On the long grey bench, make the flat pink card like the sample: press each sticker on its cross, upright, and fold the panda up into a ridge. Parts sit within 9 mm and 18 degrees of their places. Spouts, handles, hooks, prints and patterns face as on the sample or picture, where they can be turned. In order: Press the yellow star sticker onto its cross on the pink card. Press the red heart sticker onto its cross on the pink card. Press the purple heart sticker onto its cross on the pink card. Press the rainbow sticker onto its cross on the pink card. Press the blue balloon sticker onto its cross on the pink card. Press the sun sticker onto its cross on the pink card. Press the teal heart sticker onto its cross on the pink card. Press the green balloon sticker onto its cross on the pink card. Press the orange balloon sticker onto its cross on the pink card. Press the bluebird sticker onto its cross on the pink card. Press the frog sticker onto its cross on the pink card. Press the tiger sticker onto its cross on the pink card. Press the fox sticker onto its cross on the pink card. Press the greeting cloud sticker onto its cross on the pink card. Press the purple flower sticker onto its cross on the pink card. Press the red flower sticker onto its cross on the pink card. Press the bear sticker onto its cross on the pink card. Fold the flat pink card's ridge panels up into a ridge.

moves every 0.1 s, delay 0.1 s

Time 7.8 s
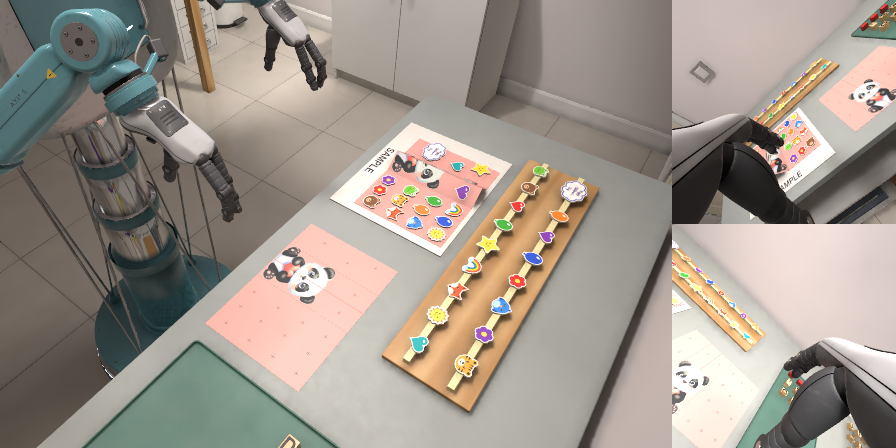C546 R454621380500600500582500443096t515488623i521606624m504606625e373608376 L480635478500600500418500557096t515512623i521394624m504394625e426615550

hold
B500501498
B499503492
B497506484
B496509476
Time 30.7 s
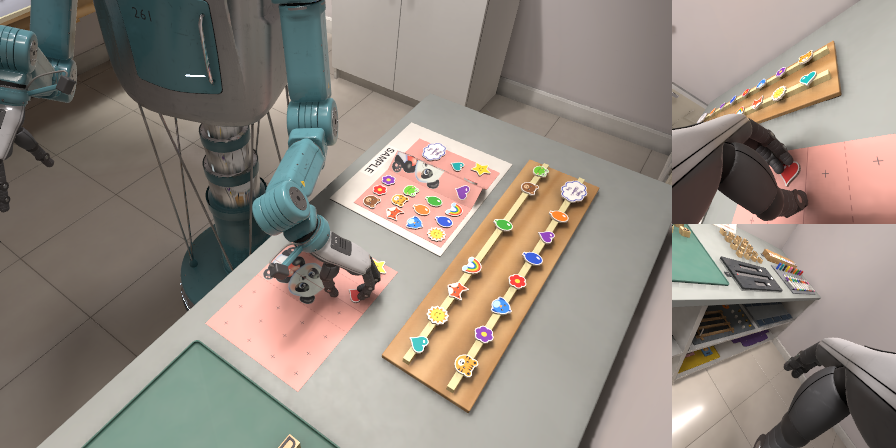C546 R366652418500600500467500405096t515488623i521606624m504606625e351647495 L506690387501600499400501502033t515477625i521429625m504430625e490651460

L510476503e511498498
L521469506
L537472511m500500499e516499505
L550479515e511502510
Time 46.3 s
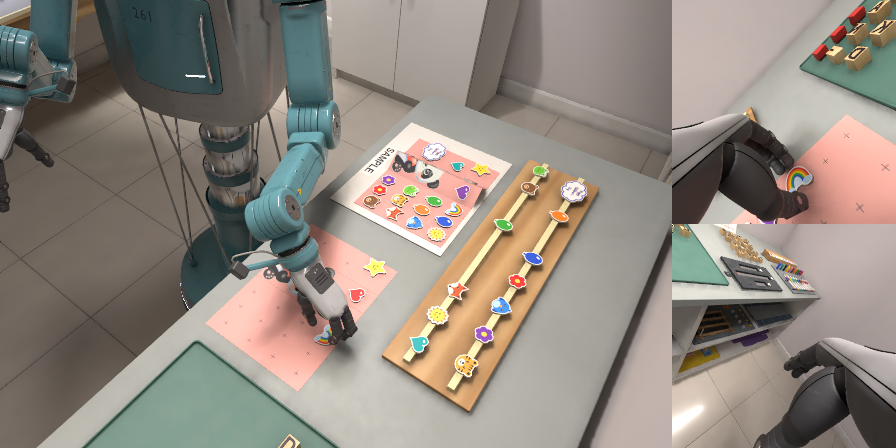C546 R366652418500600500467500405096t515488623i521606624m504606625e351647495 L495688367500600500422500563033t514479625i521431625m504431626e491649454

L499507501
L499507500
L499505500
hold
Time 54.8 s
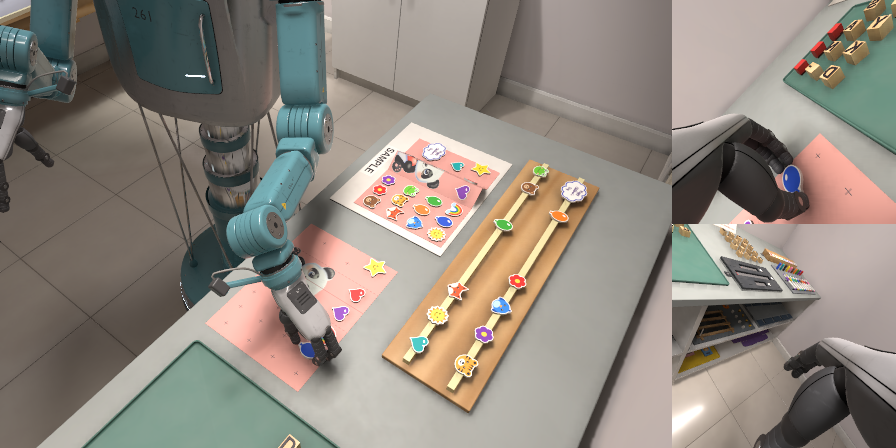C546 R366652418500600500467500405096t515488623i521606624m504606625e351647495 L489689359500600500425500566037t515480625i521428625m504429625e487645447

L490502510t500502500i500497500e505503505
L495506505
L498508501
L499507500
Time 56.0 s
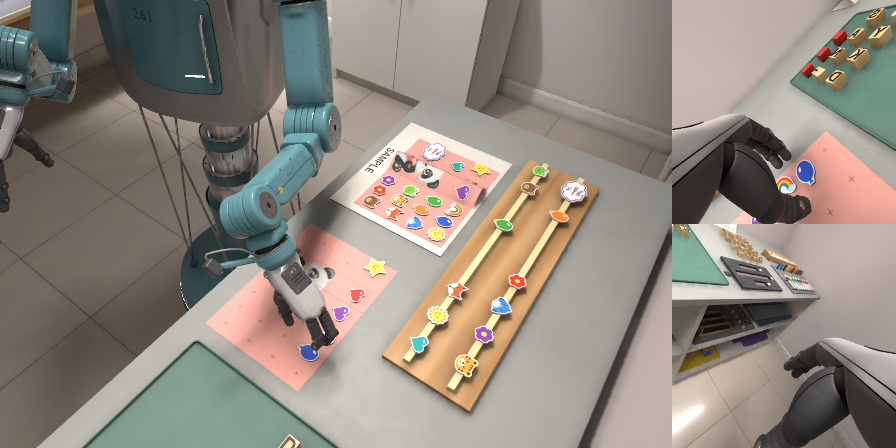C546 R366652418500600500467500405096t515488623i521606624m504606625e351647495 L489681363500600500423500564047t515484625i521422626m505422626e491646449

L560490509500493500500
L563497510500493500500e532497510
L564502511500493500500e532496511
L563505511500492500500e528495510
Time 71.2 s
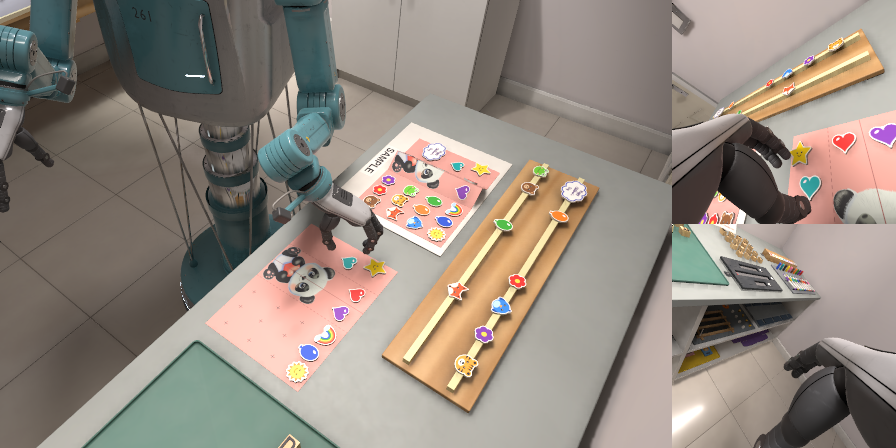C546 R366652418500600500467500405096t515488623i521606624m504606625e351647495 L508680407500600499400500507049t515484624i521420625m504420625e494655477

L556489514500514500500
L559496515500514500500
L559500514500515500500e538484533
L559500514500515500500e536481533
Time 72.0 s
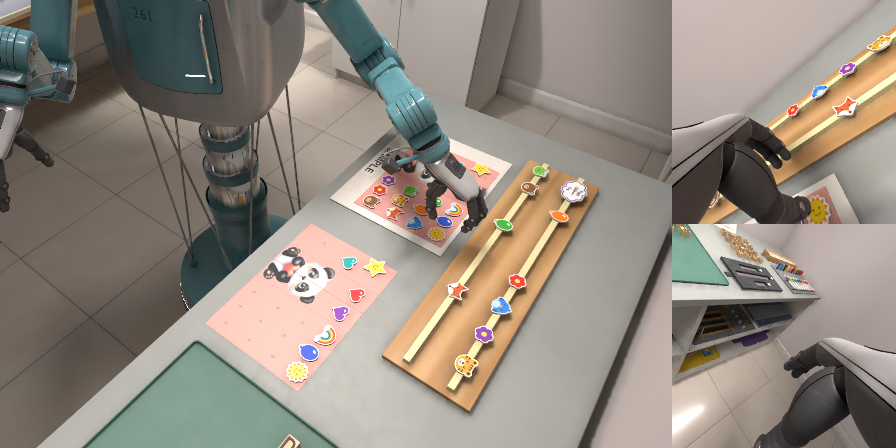C546 R366651418500600500467500405096t515488623i521606624m504606625e351647495 L558676419500600501412500547048t515484624i521421625m504421626e524642500

L554509514499514500500
L548511512499512499500
L536510508500508499500
L523507506500505500500
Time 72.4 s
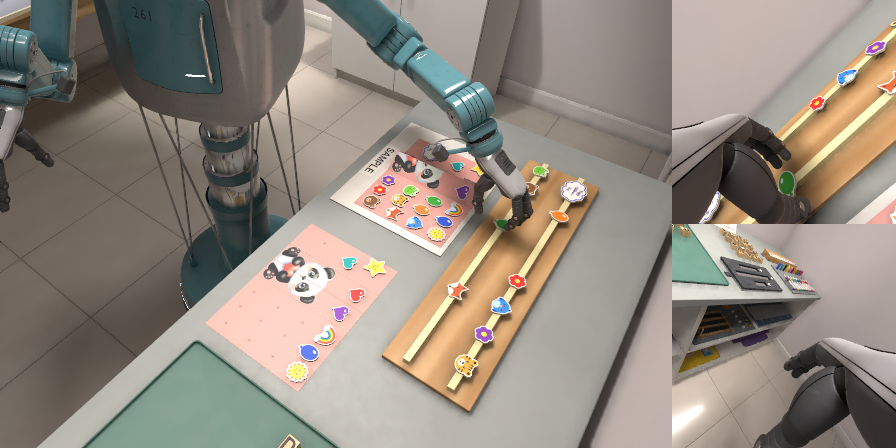C546 R366652418500600500467500405096t515488623i521606624m504606625e351647495 L580680424500600500422500563048t515484624i521421625m504421626e533634507

L511504503500503500500
hold
hold
hold
hold
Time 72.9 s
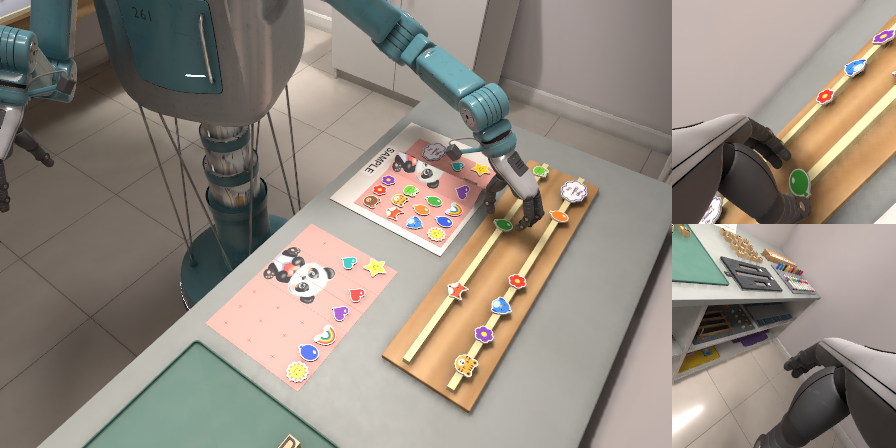C546 R366652418500600500467500405096t515488623i521606624m504606625e351647495 L584681425500600500425500566048t515484624i521421625m504421626e535631507

L500506500
L500511500
L500512500
L500510500
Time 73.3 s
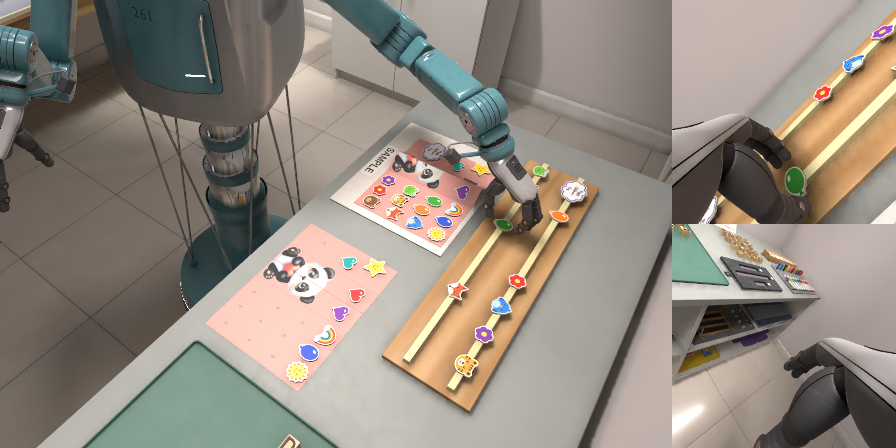C546 R366652418500600500467500405096t515488623i521606624m504606625e351647495 L584684425500600500425500566048t515484624i521421625m504421626e534632507

L500506501
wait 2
L500500500
hold
Lt500495500i500505500m500506500
hold
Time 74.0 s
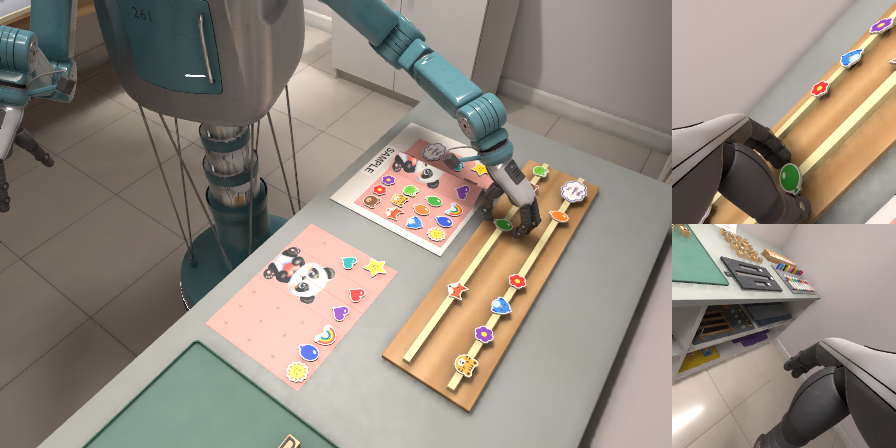C546 R366652418500600500467500405096t515488623i521606624m504606625e351647495 L584686425500600500425500566048t515484624i521421625m504421626e534633506

Li500505500m500506500
Lt500496500i500505500m500506500
Li500505500m500506500
Lt500497500i500505500m500506500
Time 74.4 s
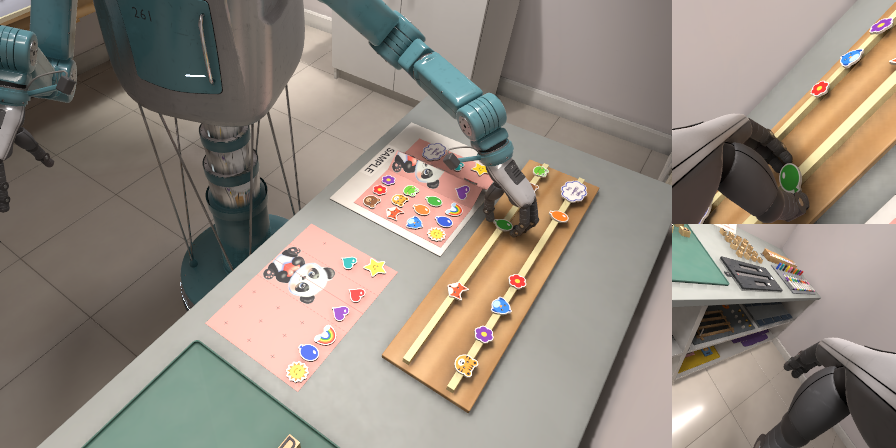C546 R366652418500600500467500405096t515488623i521606624m504606625e351647495 L584686425500600500425500566037t515479624i521427625m504428626e534633506

Lt500501500i500505500m500501499
Lt500498500i500502500m500502499
Lt500495499i500502499
hold
Lt500494499i500503499m500503499
L500499500m500504499
L500496500
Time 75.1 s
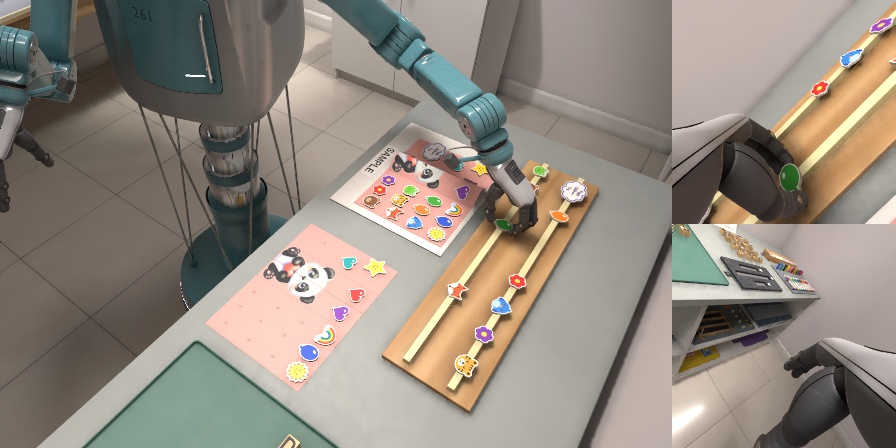C546 R366652418500600500467500405096t515488623i521606624m504606625e351647495 L584686425500600500425500566032t515478624i521430625m504431626e534633506

L500492500
L495486497
L487481493
L476480487
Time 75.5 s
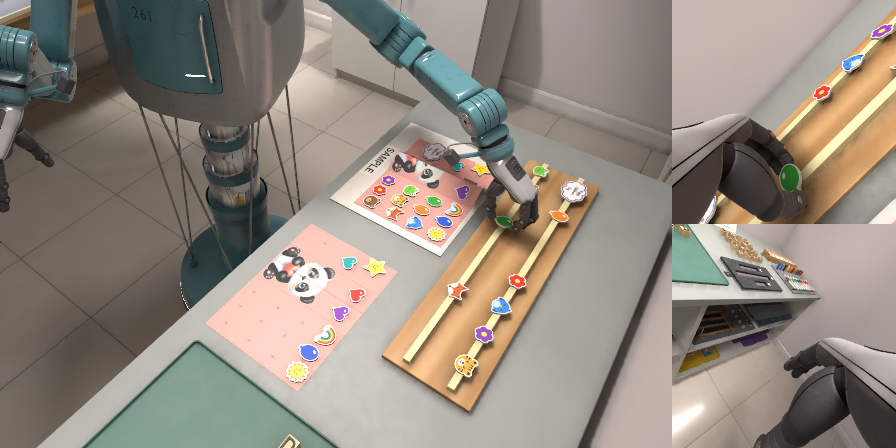C546 R366652418500600500467500405096t515488623i521606624m504606625e351647495 L583683424500600500425500566032t515478624i521430625m504432625e534632507

L462483480
L452489474e495510487
L447495471
L446499470
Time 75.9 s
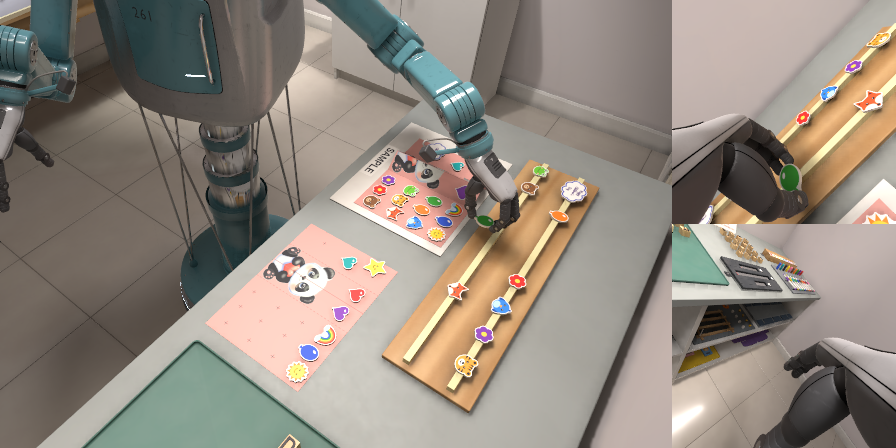C546 R366652418500600500467500405096t515488623i521606624m504606625e351647495 L568676417500600500425500566032t515478624i521431625m504432625e533635504

L445500470
L445500470
L445500470
L446500470
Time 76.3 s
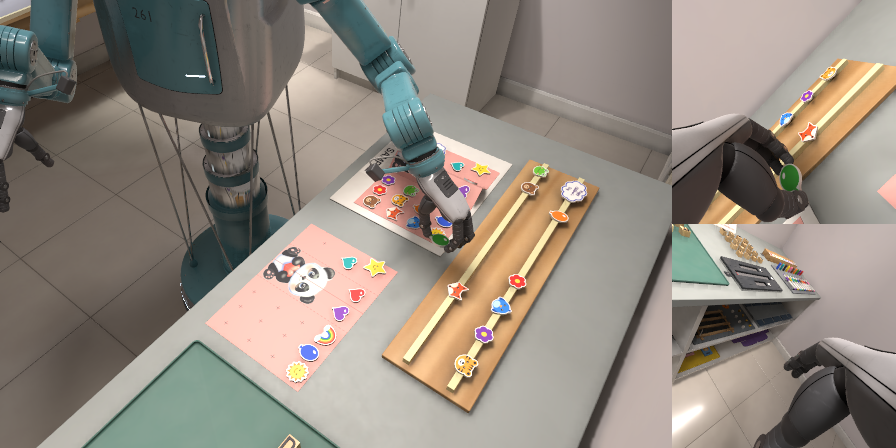C546 R366652418500600500467500405096t515488623i521606624m504606625e351647495 L545676404500600500425500566032t515478624i521431625m504432625e527641493

L445500470
L445500471
L445500471
L446504471e472506464
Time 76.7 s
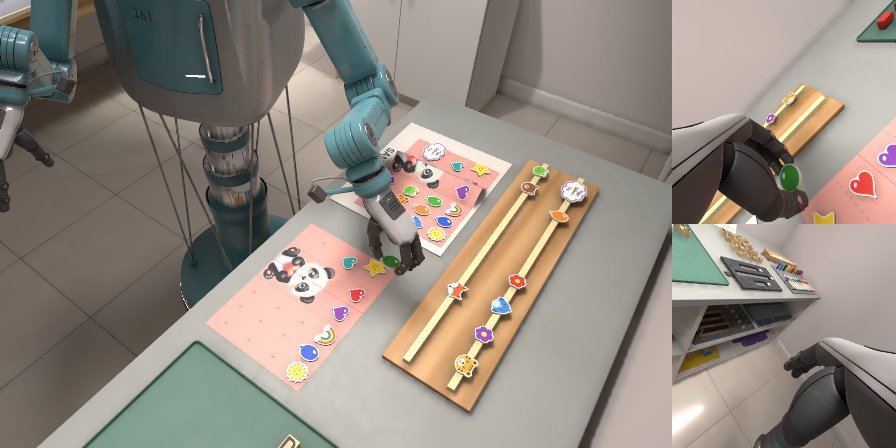C546 R366652418500600500467500405096t515488623i521606624m504606625e351647495 L522676392500600500425500566032t515478624i521431625m504432625e518647477

L446511470e469505466
L448519472e466504471
L452527474
L462528479
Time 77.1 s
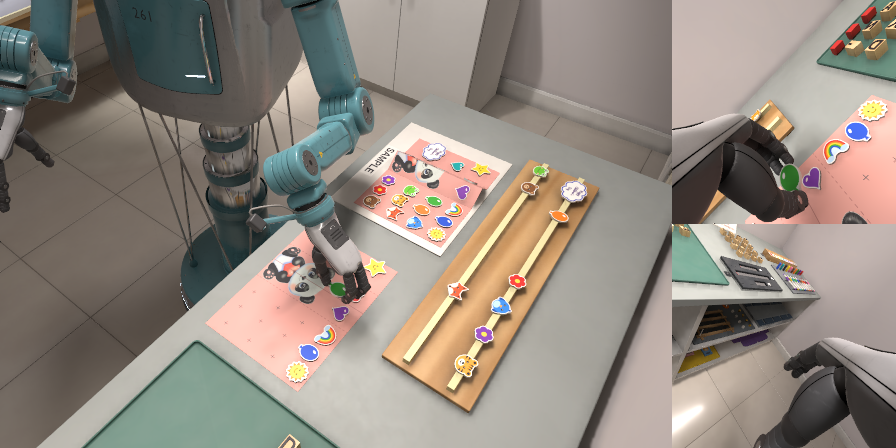C546 R366652418500600500467500405096t515488623i521606624m504606625e351647495 L499680380500600500425500566032t515478624i521431625m504432625e505649463

L473523486
L485515493
L494506497
hold
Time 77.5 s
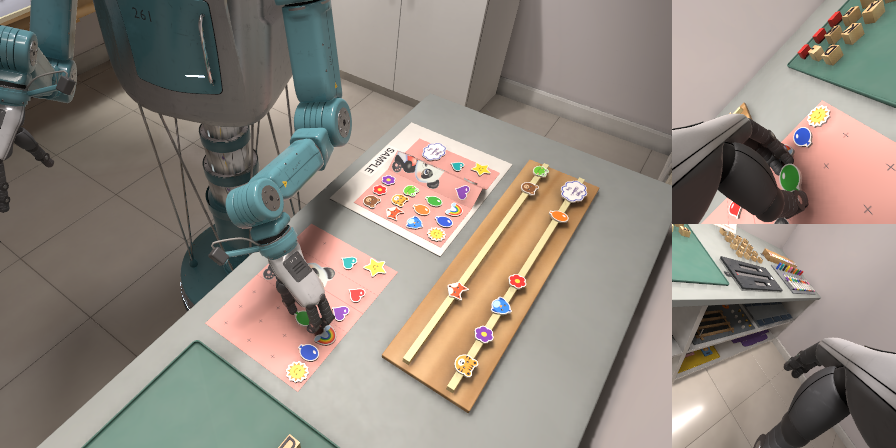C546 R366652418500600500467500405096t515488623i521606624m504606625e351647495 L486690373500600500425500566032t515478624i521431625m504432625e495650457

hold
hold
L501500501t500497500i500502500m500501500
L501501501t501500500i500501500m500501500
Lt500501500i500499500m500499500
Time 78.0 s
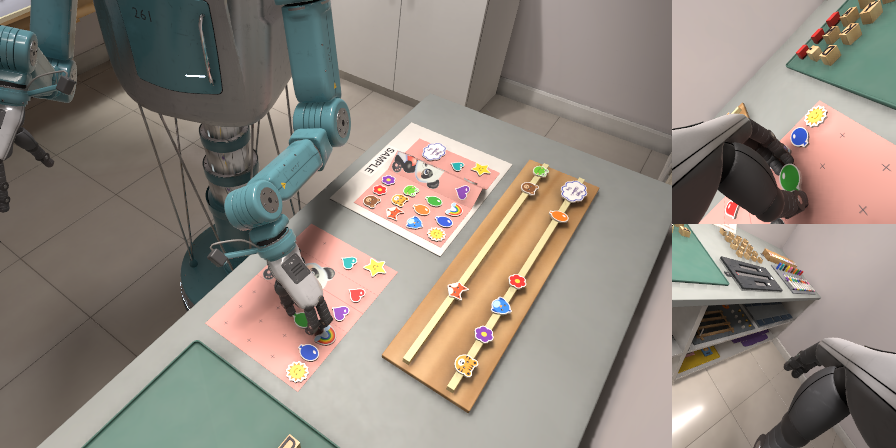C546 R366652418500600500467500405096t515488623i521606624m504606625e351647495 L486690373500600500425500566032t515478624i521431625m504432626e495650457

L500500501t500501500i500498500m500498500
L499496501t500502500i500497500m500497500
L497493503t500503500i500497500m500497500
L491494507t500504500i500495500m500493500
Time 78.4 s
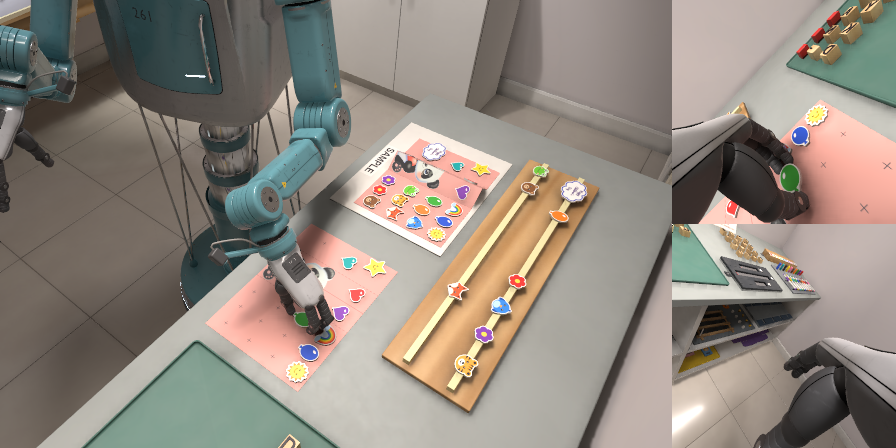C546 R366652418500600500467500405096t515488623i521606624m504606625e351647495 L486690373500600500425500566036t515480624i521429625m504430626e495650458

L486498512
L488502510i500497500
L495505505
L498507502
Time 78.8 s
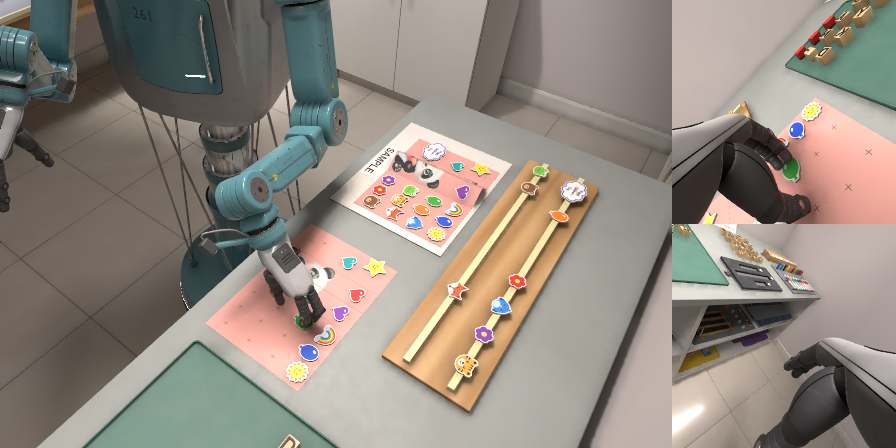C546 R366652418500600500467500405096t515488623i521606624m504606625e351647495 L482688377500600500425500566045t515483624i522424625m504423626e493651460

L499507500
L499506500500500500500
hold
Li500499500m501499500
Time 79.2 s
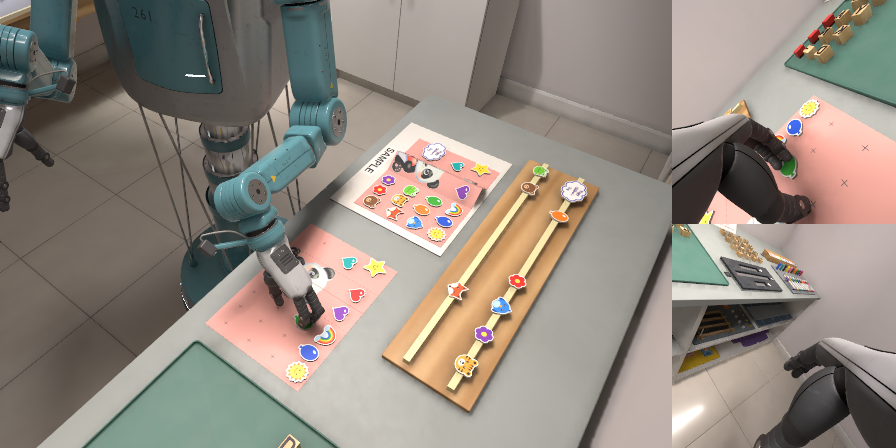C546 R366651419500600500467500405096t515488623i521606624m504606625e351647495 L481690377500600499425501566045t515484624i521424625m503423625e493651460

hold
Li499498500
L500501501t500501500i500497501m501498501
L500494501m501498501
L505483502i500497501m500498501
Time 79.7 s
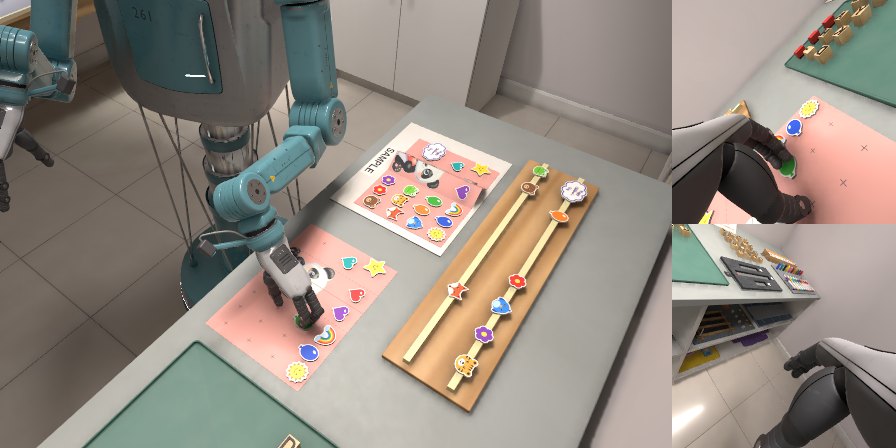C546 R366652418500600500467500405096t515488623i521606624m504606625e351647495 L481690377500600499425501566046t515484624i521423625m504422625e493651461

L514471505i500500499m499500500
L528470511e523498505
L543476517e533497514
L552484521e537497523
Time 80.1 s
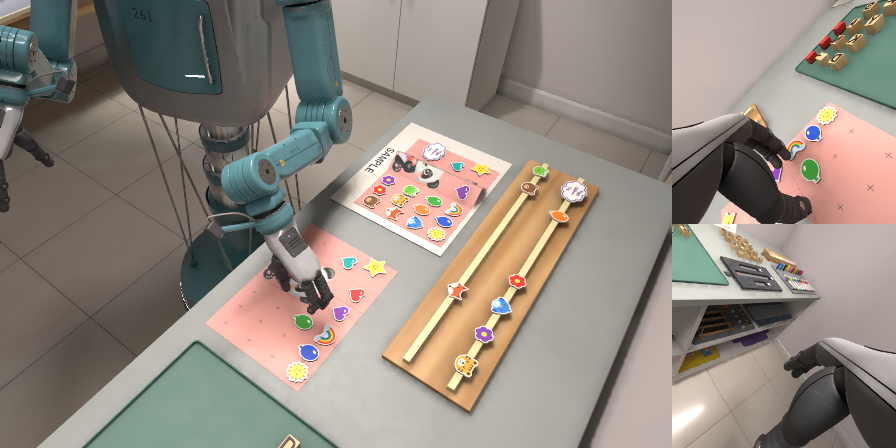C546 R366652418500600500467500405096t515488623i521606624m504606625e351647495 L487680380500600499425500566048t515484624i521421625m504421626e498651461

L557493524e538495529
L559498525
L560500524
L560500524
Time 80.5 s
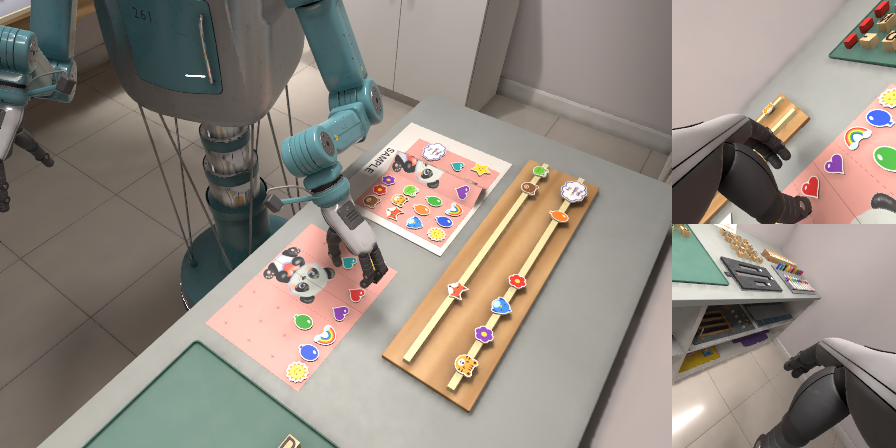C546 R366652418500600500467500405096t515488623i521606624m504606625e351647495 L511676389500600500425500566048t515484624i521421625m504421626e513649473

L560500525
L560500525
L560500524
L559501524
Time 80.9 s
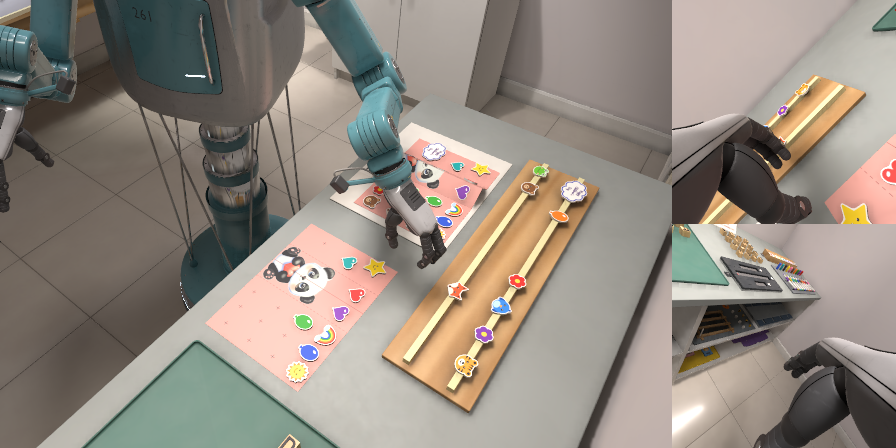C546 R366652418500600500467500405096t515488623i521606624m504606625e351647495 L536676400499600500425500566048t515484624i521421625m504421626e525644488

L559501525
L560500525e517482522
L560500525e517481518
L560500524
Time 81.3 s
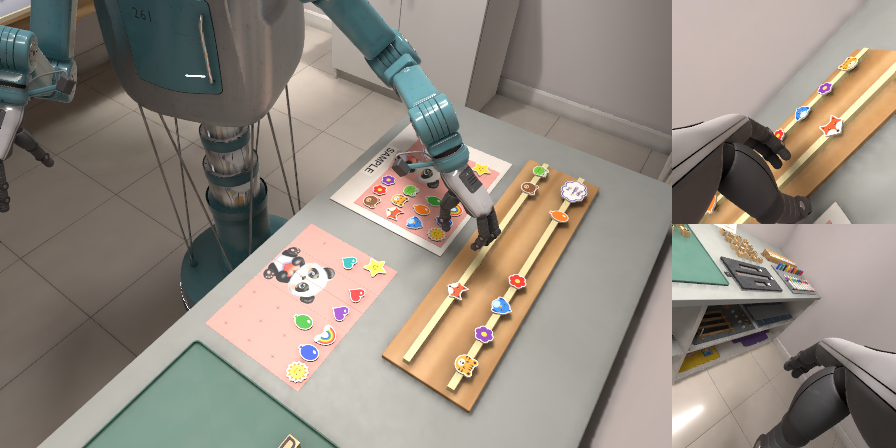C546 R366652418500600500467500405096t515488623i521606624m504606625e351647495 L562676410499600500425500566048t515484624i521421625m504421626e532637498

L559500524
L559501525
L559504525
L556507523
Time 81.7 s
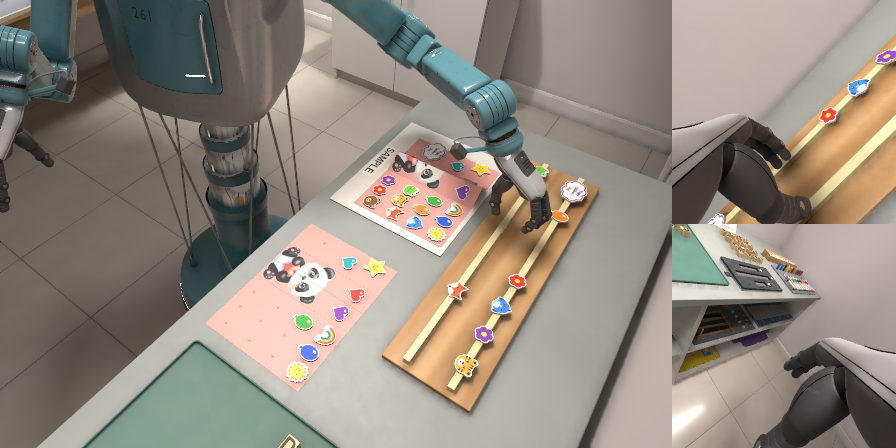C546 R366652418500600500467500405096t515488623i521606624m504606625e351647495 L587676420499600500425500566048t515484624i521421625m504421626e539629503

L552511521
L542511518
L529509513
L516506507
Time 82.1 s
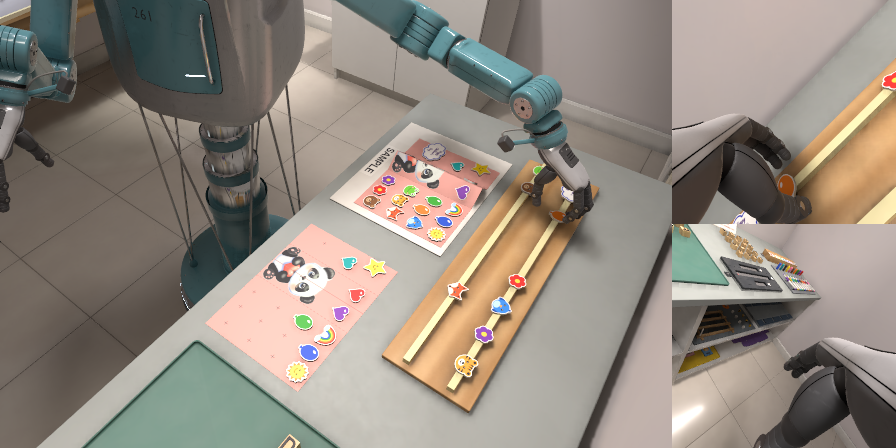C546 R366652418500600500467500405096t515488623i521606624m504606625e351647495 L609680429499600500425500566048t515484624i521421625m504421626e544624499

hold
L501501500
hold
hold
L500506500500498500500
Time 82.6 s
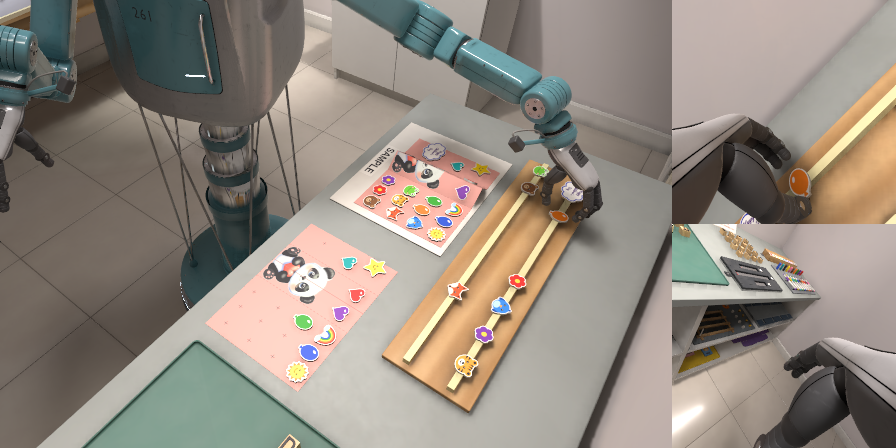C546 R366652418500600500467500405096t515488623i521606624m504606625e351647495 L613681431500600500425500566048t515484624i521421625m504421626e545623498

L500511499500497500500
L500512499
L500510500500499500500
L500506501
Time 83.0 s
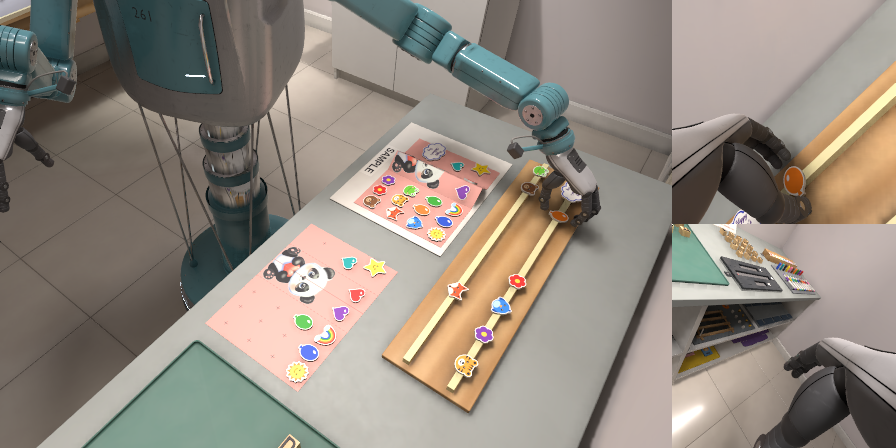C546 R366652418500600500467500405096t515488623i521606624m504606625e351647495 L613685430500600500423500564048t515484624i521421625m504421626e544624496

hold
hold
hold
Lt500495500i500504501m500506500
hold
